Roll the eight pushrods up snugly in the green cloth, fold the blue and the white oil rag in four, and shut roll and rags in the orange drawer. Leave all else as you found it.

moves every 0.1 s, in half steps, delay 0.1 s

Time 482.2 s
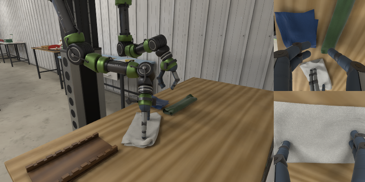C520 R507604421500600501508499600126t500425645i512574647m488574646e430530468 L540576476500600500582500442036t500527645i512474646m488474647e479535557

R494502505503472500500
R491502506503472500500m500500501
R490502507503472500500
R488502509500472500500
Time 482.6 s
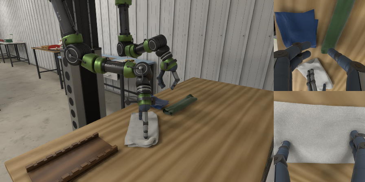C520 R506604421499600501493499600126t500425645i512574647m488575646e427531469 L540576476500600500582500442036t500527645i512474646m488474647e479535557

R488502509500472500500
R488502509500472500500
R488502509503472500500
R487502510503472500500
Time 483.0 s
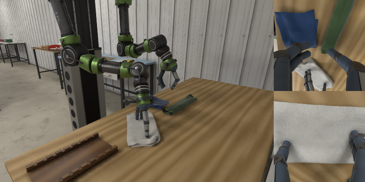C520 R505604423499600500478500598126t500425646i512574647m488574647e423532470 L540576476500600500582500442036t500527645i512474646m488474647e479535557

R486502509502472501500
R487502510500470500500
R487502510500470500500
R487502510502472501500
